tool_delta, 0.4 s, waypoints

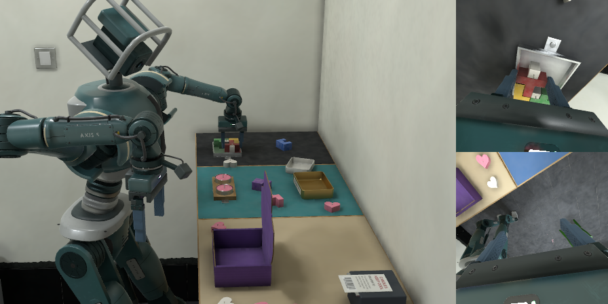R -163 628 1230, 0 100 0, -21 0 -98, 110. L 18 894 2428, -1 98 21, -100 0 -6, 58. Base. Camera 929, 0 36 93, 100 0 0

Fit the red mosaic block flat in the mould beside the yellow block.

R500500500 L501500500500500501515 B500500500
